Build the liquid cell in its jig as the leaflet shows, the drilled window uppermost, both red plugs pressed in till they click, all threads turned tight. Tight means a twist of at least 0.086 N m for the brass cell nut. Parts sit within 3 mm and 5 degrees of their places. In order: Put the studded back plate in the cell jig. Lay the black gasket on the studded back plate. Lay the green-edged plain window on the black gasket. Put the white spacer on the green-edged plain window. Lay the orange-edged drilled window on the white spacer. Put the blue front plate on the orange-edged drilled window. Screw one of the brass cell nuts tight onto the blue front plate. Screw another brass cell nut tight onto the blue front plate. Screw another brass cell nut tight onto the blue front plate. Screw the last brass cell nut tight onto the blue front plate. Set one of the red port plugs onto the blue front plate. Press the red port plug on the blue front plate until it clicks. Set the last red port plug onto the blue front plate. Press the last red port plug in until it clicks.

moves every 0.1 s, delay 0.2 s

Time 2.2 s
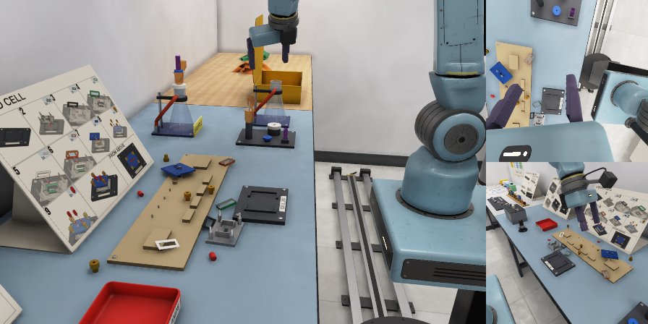C523 R524543507507591541596483521072e596469465

hold
B500505500
B500517500
B500532500
B500544500
B500550500
B500550500
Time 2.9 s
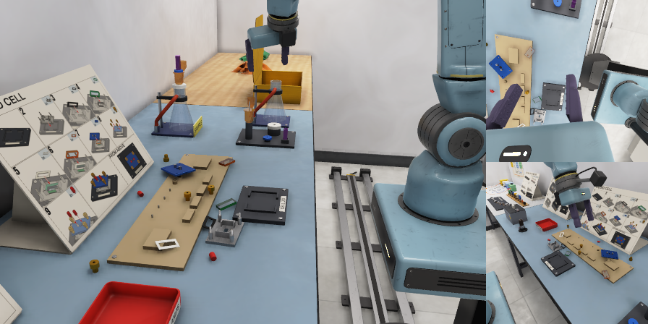C523 R523543498507591540596483521072e595469458

B501544500
B501531500
B499515500
hold
hold
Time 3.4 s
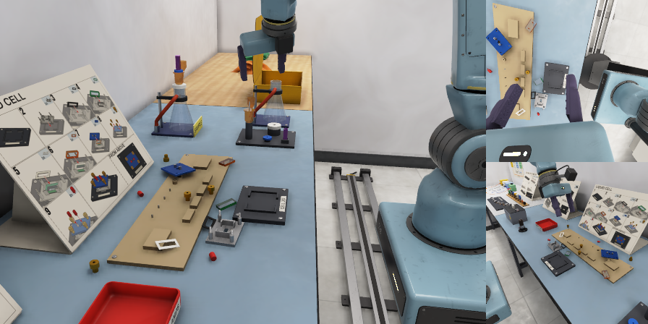C523 R519543476507591541596483521072e591469434

hold
hold
hold
hold
hold
R497505493502502500490
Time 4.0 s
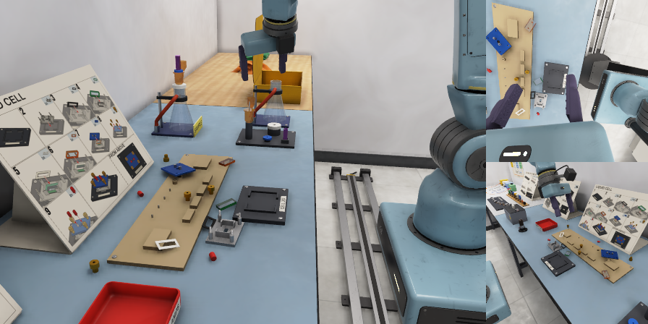C523 R520543476507591541596483521072e591469433

R493512484505504501500
R489521474508506501500
R488526469510507501500
R488525471509506501500
R490521477507505502500
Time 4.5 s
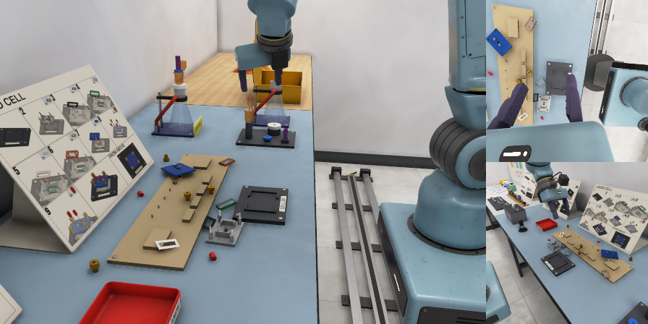C523 R517550468509587548598483513062e587470432

R492518481506505502500
R492518480506504501500
R492519480506504501500
R492519480506504502500
R492519481506504502500
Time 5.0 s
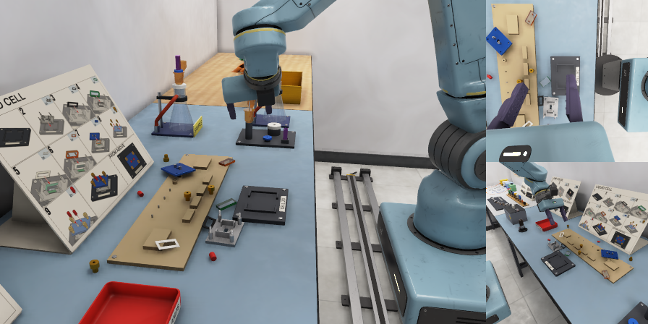C523 R512561455512580558599484502062e576473427

R492518481506504502500
R492519481506504502500
R492519480506503502500
R492519481506503501500
R492520481506504502500
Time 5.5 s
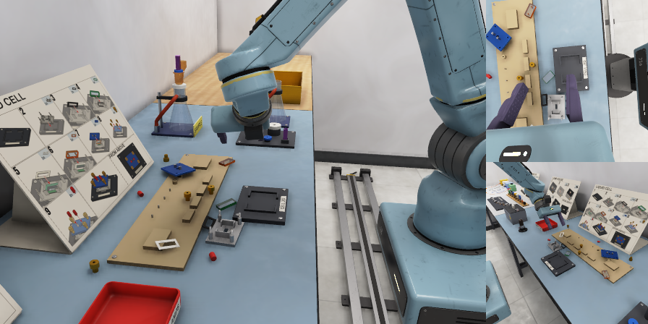C523 R508571446513574566599488493062e563478420

R492520481506504502500
R493519482506503502500
R492520482506503502500
R492522480506503502500
R490526477507504503500
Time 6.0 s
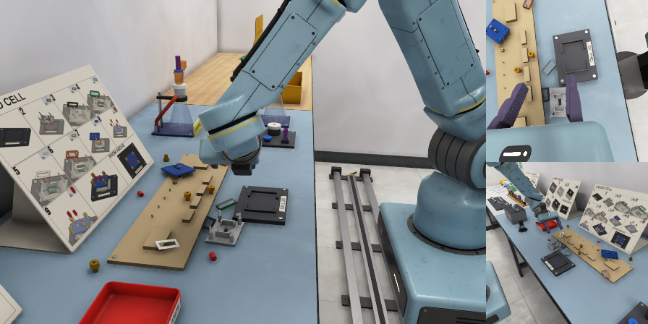C523 R504583434516566574599493485062e552487410

R490530475508504503500
R492527482506503502500
R497519492
R500510499
R500506499500500500500
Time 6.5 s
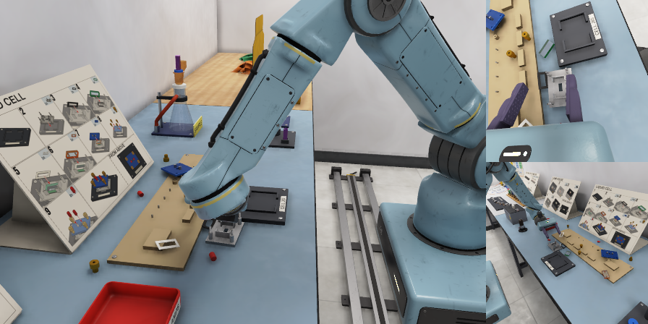C523 R500596424518558580598499479062e540501397

hold
hold
hold
R500511501
R501523502500500499500
R502528502
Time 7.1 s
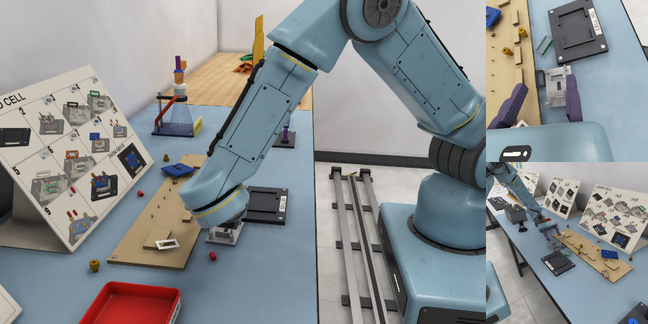C523 R500599423518557580598500478062e538503396

R502525502500501499500
R501518501
R500511501
R500506500
R499504500
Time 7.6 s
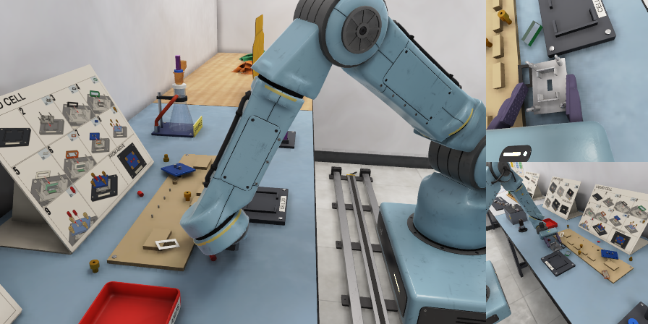C523 R500611424520557580597498477062e532511395

hold
hold
R500500500500500500490
hold
hold
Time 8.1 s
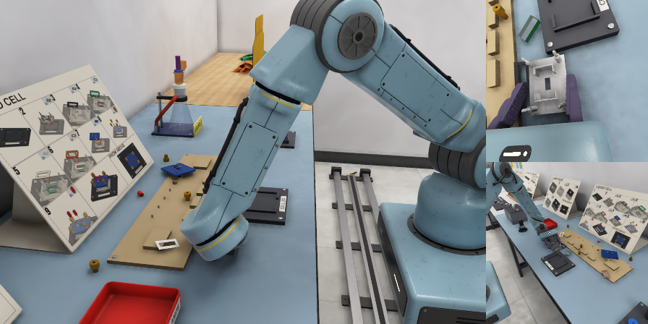C523 R500613424519557580597499477062e531512394

hold
hold
hold
R501491502500500500490
R504482506
R513479519500498500500
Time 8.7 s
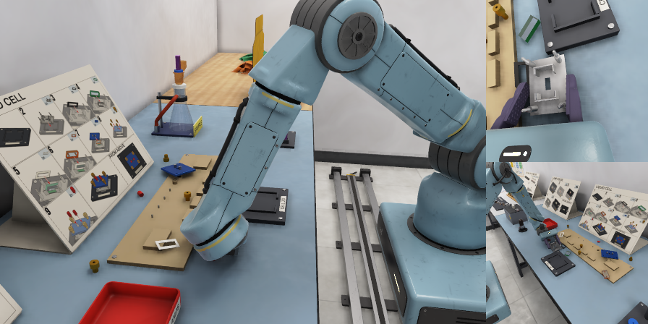C523 R500613424519557580597498477058e531512394

R521481531500497500500
R522487532500498500500
R519492527501498500500
R516495523501498500500
R517496524500498500500
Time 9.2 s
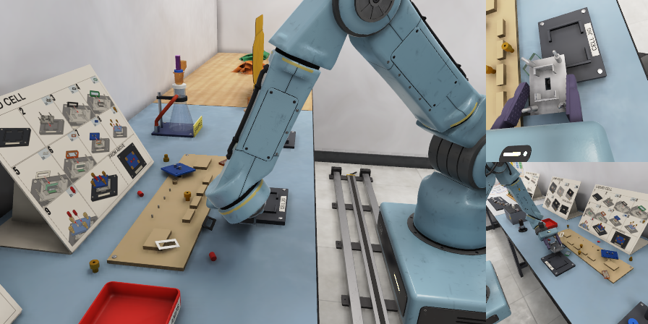C523 R508604437517557580598498481057e538501401

R521499530500498500500
R523503532500498500500
R515508522
R506512508
R501510501
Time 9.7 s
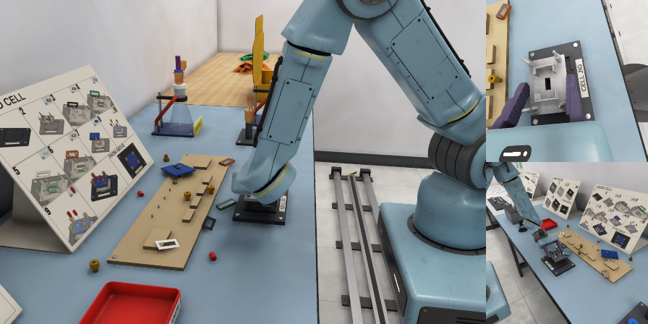C523 R519604452514557581599498484057e541496407

R500505500
R500502500500499501500
hold
hold
hold
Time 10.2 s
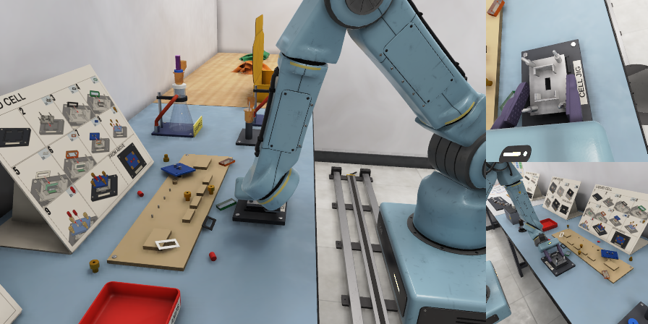C523 R520607453513557581599498486057e538499407

R500502500
R499504500501501501500
R499505500
R500504500
R500503500
R500504500
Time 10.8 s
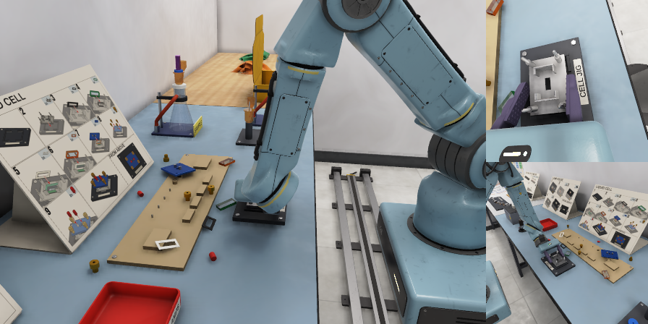C523 R519609453513557581599499485057e537501406

hold
hold
R500501500499500500510
R500501500499500500505
hold
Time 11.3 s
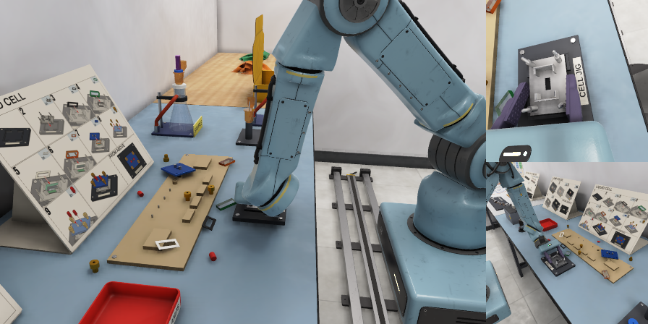C523 R519610453513557581599499485057e536502406

hold
hold
R501497500
R501491500499499499500
R495483498495494496500
R488479495490487493500
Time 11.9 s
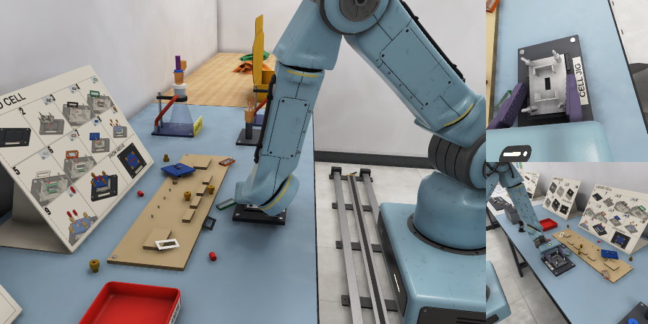C523 R519610453513557581599499485063e536501406

R480481492484479489500
R476487490481472487487
R473492489480468487500
R473496488481467489500
R472499488483466492500
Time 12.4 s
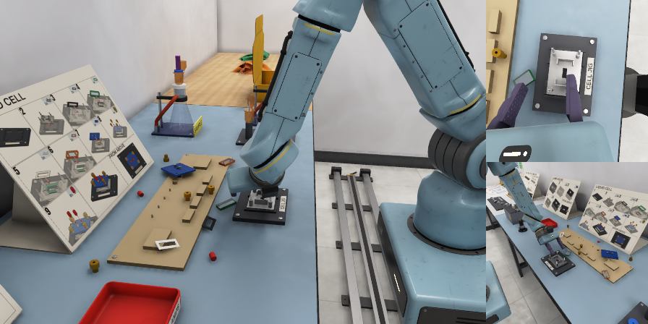C523 R513601450503570571598485510063e547489416

R472502488484464494500
R473505488485463496500
R473509488486462498500
R473514488488462501500
R476518489490465503500
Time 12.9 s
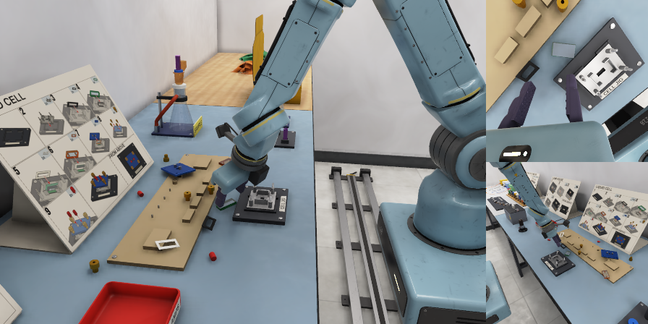C523 R497601443479591534562485577050e552484430

R483518492493477502500
R490517497496490501500
R495512499
R498506499499499500500
hold
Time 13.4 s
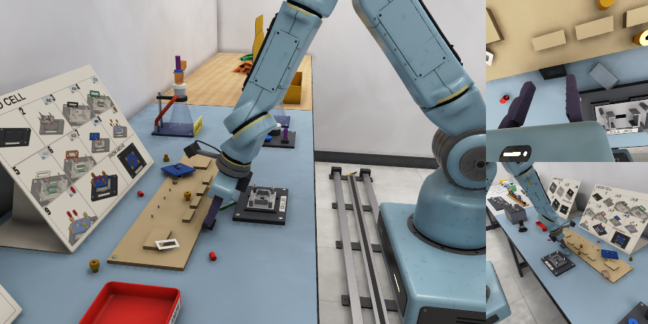C523 R486609439466594505517500599050e546489441

R500501500500500500500
R500500500
hold
hold
R499503501501500501500
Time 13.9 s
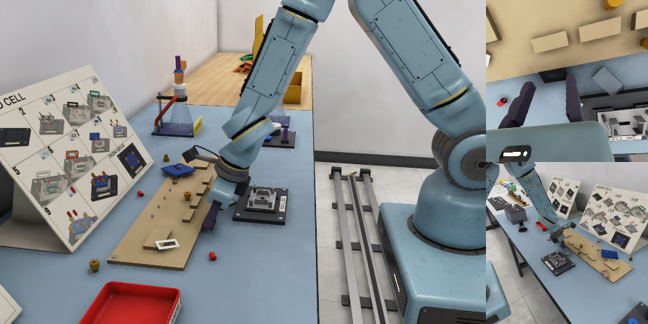C523 R486610438466594505516501599050e544490440

R498504501
R498505500501500501500
R498504502
R498504498
R498503500
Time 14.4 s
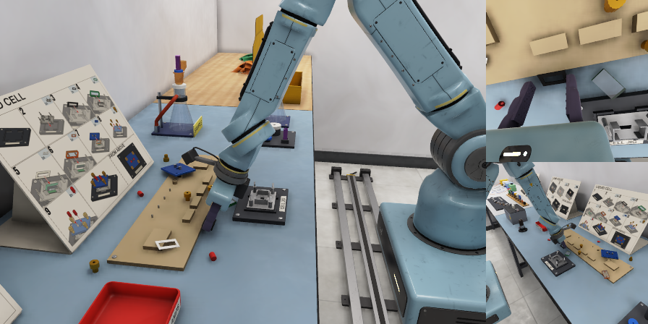C523 R485612439465593506516500599050e543491433

hold
hold
R500500500500500500488
hold
hold
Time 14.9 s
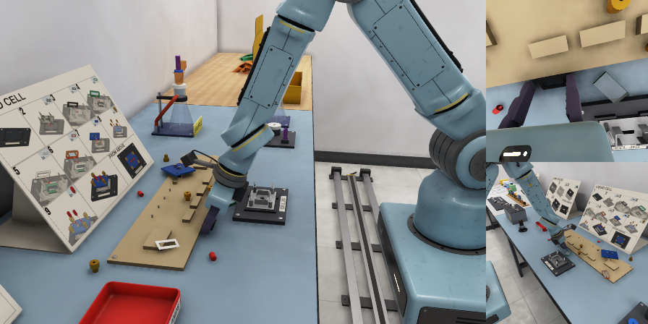C523 R485613439465593506516500599050e541492430

hold
R500500500500500500494
hold
hold
hold
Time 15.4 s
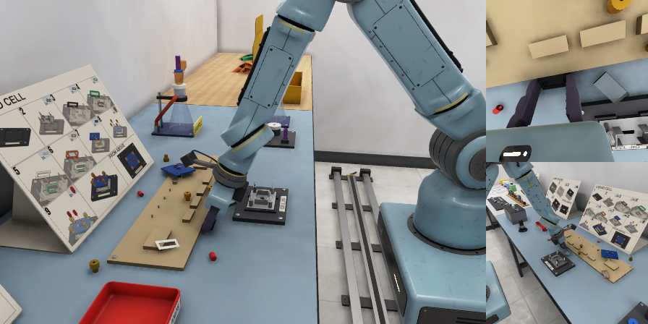C523 R485613439465593506516500599041e541492430

R501494500500506500500
R501488500499514500500
R498488500498524500500
R495492500498532500500
R494495499497536499500
R494495499495537498500
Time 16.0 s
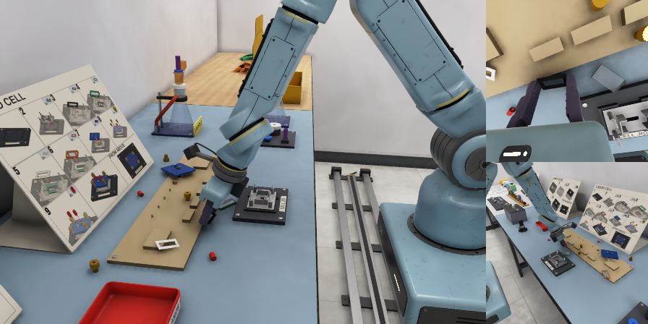C523 R484609439466593512536501593040e544490435

R494496499493537497500
R494496498492536497500
R494497497490536496500
R494498497488534495500
R493498496486534495500
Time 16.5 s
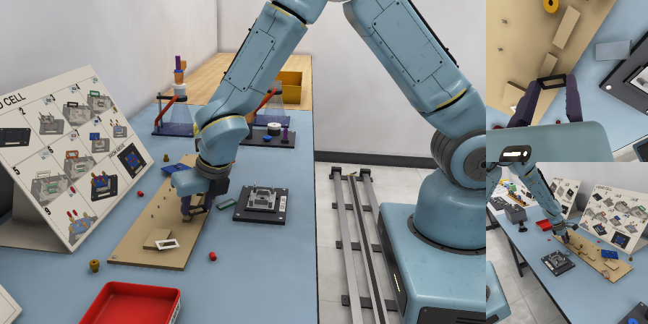C523 R481607438483597520588505548040e541493436

R494500496486531495500
R495505497489522496500
R497509498494512498500
R499508499497506499500
R500504499
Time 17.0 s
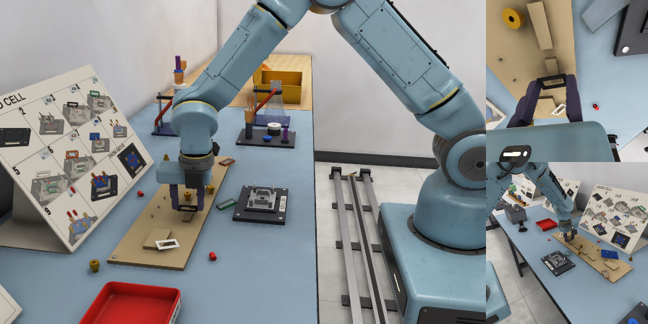C523 R478607436500600502600500491040e536498444

R499502500499501500500
hold
R500500501
hold
hold
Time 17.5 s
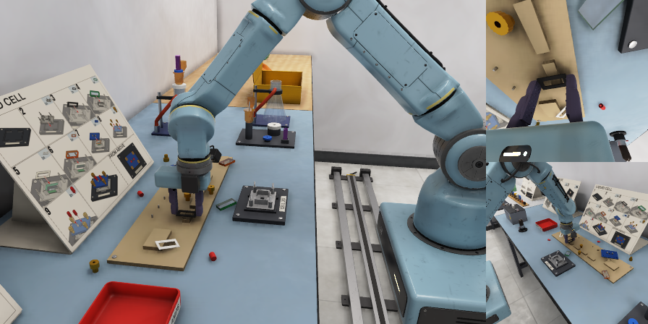C523 R477609435501600499599498485040e535500446

hold
R500502500500501500500
R501504500500502501500
R501504500
R500502500
R500502500
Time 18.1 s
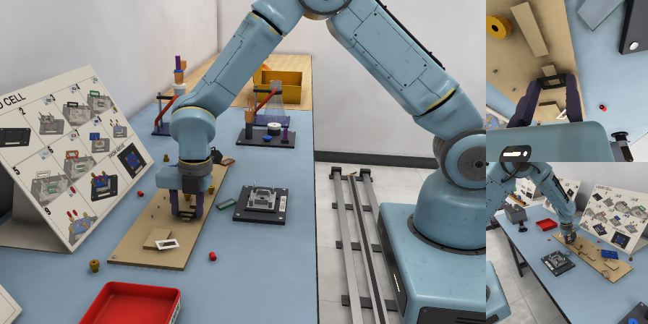C523 R478610436500600499599499484041e535500446

hold
hold
R500502500500500499510
R500502500500500499505
R500502499500500500500
hold
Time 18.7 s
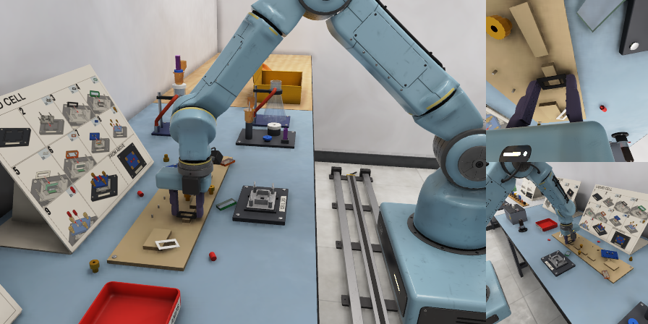C523 R478611436501600499599499484044e535500446

R501498500
R501496500
R501491499500504500500
R499486499500511499500
R497486499500520499500
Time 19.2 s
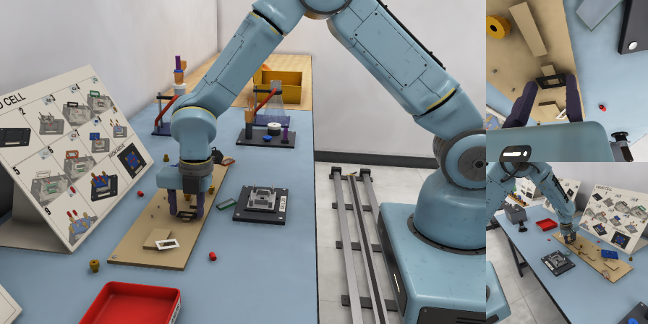C523 R478610436500600499599499484046e535500446

R496491499500529499500
R495495498500534499486
R495497498501536500500
R495498498501536500500
R495498498500536500500
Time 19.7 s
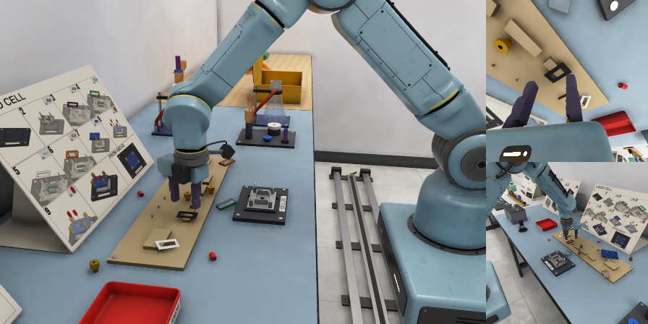C523 R476605435502600499579498439042e536497441

R495498498500536500500
R495498498501537500500
R494499498500536500500
R494500498500536500500
R496503499500529500500
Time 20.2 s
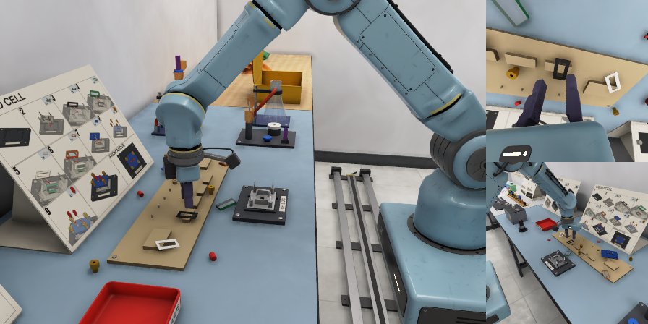C523 R473603434501600499522499402032e535498433

R498508499500517501500
R499510500500506500500
R500507500500502500500
R500503500
hold
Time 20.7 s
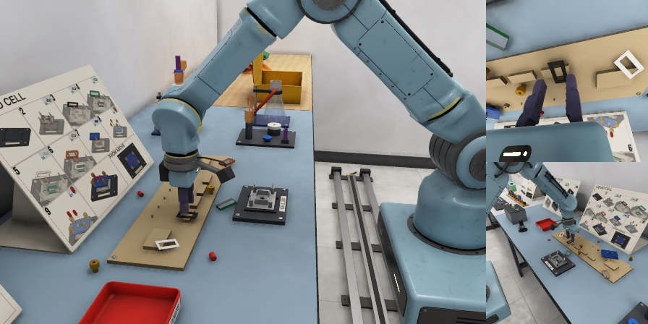C523 R472607433501600499486499401032e533500429

hold
hold
R500505500
R500510500500501499500
R500510500
R500506501
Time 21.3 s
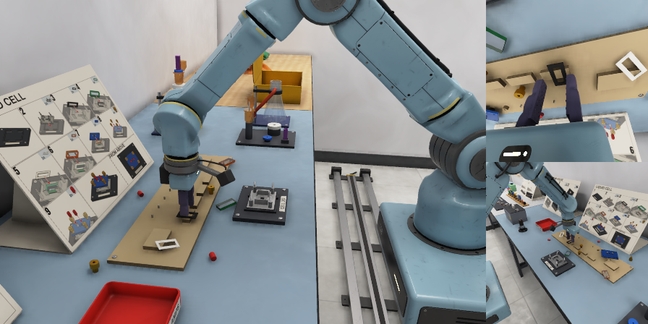C523 R472608433501600499486499401032e533500428

R500503501
hold
R500502501500500500488
hold
hold
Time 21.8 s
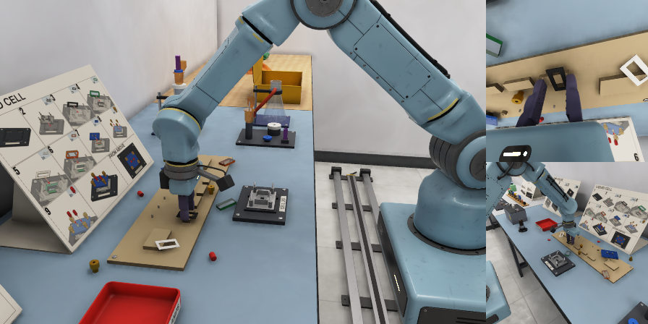C523 R472611433502600499485499401031e531502428

R500501499500500500494
hold
hold
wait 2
R502492502500503500500
R507483504500509500500
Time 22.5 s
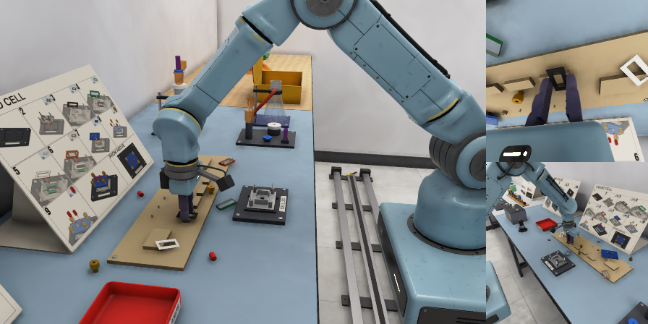C523 R472611433501600499485499401022e531502428

R518479509500521500500
R527481515500532500500
R532485518500537500500
R532489518500538500500
R532493517500539499500
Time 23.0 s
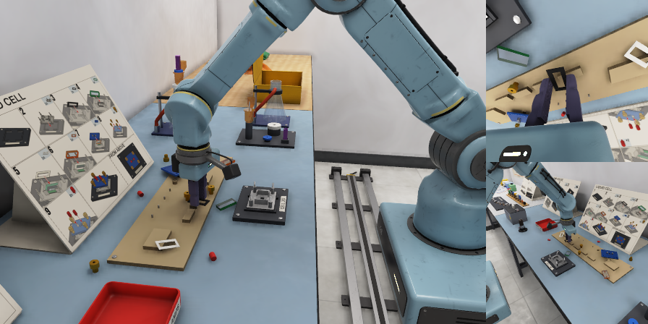C523 R479603437501600499456500410022e538495427

R532495518500539499500
R532499518500539500500
R532502518501539500500
R532506517501538500500
R530510516500535500500
